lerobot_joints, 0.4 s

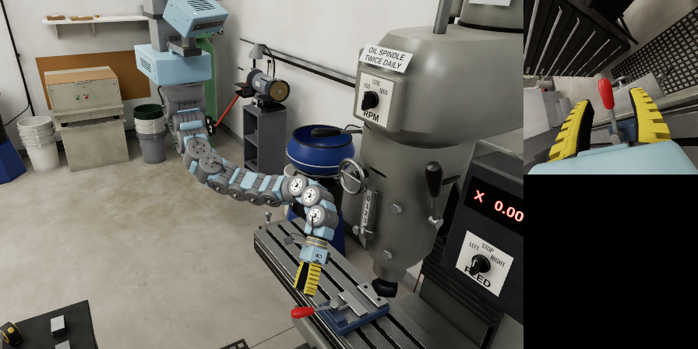R joints 2 17 -22 14 -68 -33 -60, 791 96 1033, 38 -52 -76, -83 17 -53, 61. Torso joints 351. Base. Camera 1460 -429 1869, -77 44 -47, 49 87 1
{"j1.pos": 1.6, "j2.pos": 17.1, "j3.pos": -21.8, "j4.pos": 14.1, "j5.pos": -67.9, "j6.pos": -33.3, "j7.pos": -60.4, "grip.pos": 66, "t1.pos": 350.7, "forward.pos": 0.0, "left.pos": 0.0, "turn_left.pos": 0.0}

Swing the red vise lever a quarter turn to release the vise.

{"j1.pos": 4.6, "j2.pos": 18.3, "j3.pos": -19.1, "j4.pos": 11.2, "j5.pos": -60.2, "j6.pos": -30.8, "j7.pos": -55.0, "grip.pos": 65, "t1.pos": 350.7, "forward.pos": 0.0, "left.pos": -0.1, "turn_left.pos": 0.0}
